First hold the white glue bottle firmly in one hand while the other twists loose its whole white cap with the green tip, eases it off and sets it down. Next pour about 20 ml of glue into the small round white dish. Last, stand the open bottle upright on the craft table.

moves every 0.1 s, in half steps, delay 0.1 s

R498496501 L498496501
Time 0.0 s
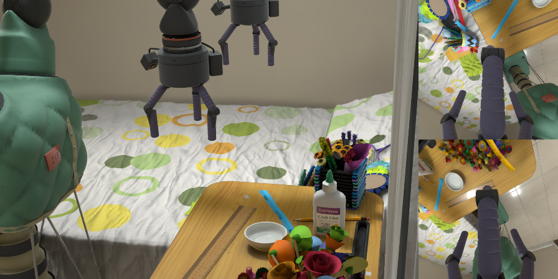C522 R484604517500600500473500404102e406503528 L517600612500600500473500404102e448504655

R499498503
R503502505501500497500
R513508513501502494500
R523516521504502491500
R535524532506504487500
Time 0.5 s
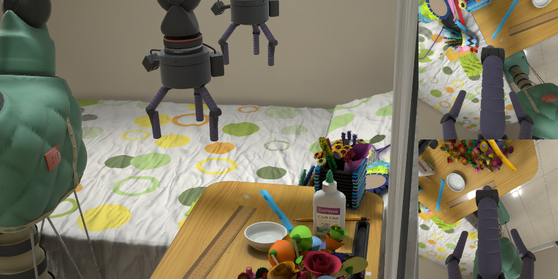C522 R486605518501600501473501404102e407504528 L517600612500600500473500404102e448504655

R546532542510506482500
R557538552511508476500
R567542559513510473500
R574546567514514470500 L497498502
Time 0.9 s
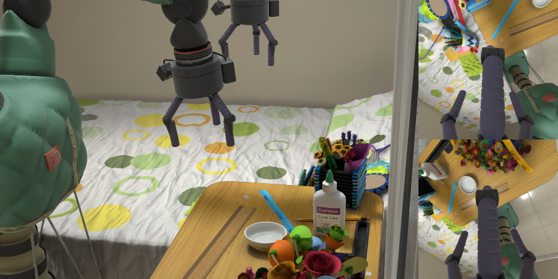C522 R495612526514599506470510405102e411507529 L517600612500600500473500404102e448504655

R580550572517516468500
R582552576518518465500
R583552578518522462500
R584550579520526461500
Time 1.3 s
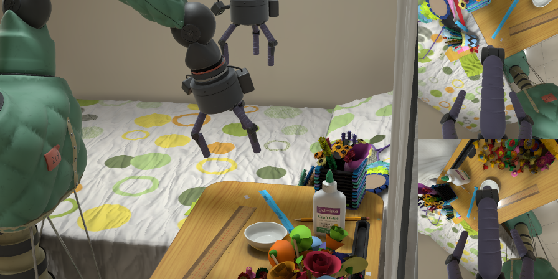C522 R509621538532594513464525410102e417512531 L517600612500600500473500404102e448504655

R583548578520528461500
R578546574520532461500
R573544565519534459500e545546519
R564542559519536459500e547550522
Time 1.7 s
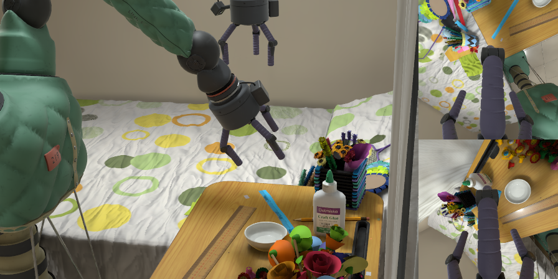C522 R522629549554583515456543421102e424520535 L517600612500600500473500404102e448504655

R556538550517538460500e548550524
R545536540517540463500
R535534532515540464500
R524532523512540466500
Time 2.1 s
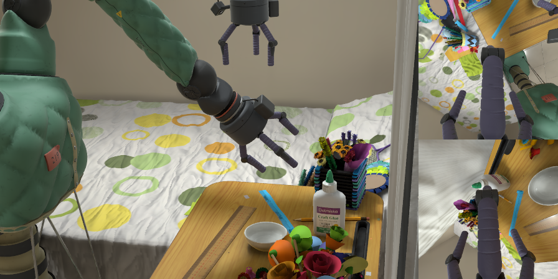C522 R531636557572569509451559436102e431527538 L517600612500600500473500404102e448504655

R514530515509540466500
R504526507507538470500
R496524500505536471500
R490520495504534473500
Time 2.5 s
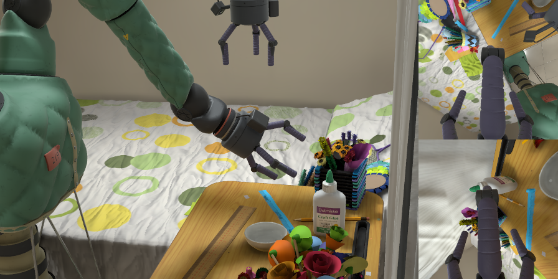C522 R533640558582557497450570448102e435533542 L517600612500600500473500404102e448504655

R483518492501532476500e525544524
R480516491500528478500e527540520
R477512491498526482500
R477508491498522485500
